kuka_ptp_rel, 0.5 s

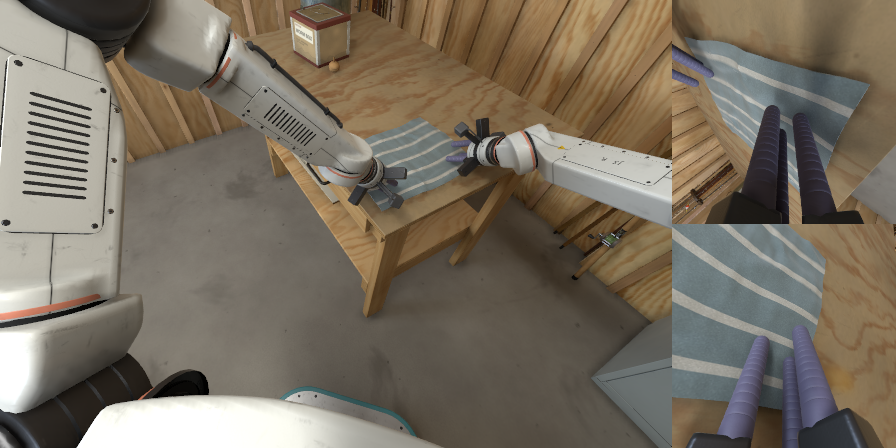R joints 99 38 63 81 78 24 -76, 845 -138 821, 65 41 -64, 54 34 77, 32. L joints 131 15 30 111 35 21 11, 676 29 824, 58 -34 -74, -65 37 -67, 19. Torso joints 619. Camera 127 19 1368, 57 15 -80, 26 -97 0

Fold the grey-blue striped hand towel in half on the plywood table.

R: PTP_REL {A1 1.76, A2 6.11, A3 -1.63, A4 6.55, A5 -3.12, A6 -0.64, A7 1.94}
R: GRIP(31.8)
L: PTP_REL {A1 -0.16, A2 -2.10, A3 3.37, A4 3.18, A5 -1.35, A6 5.70, A7 1.45}
L: GRIP(19.1)
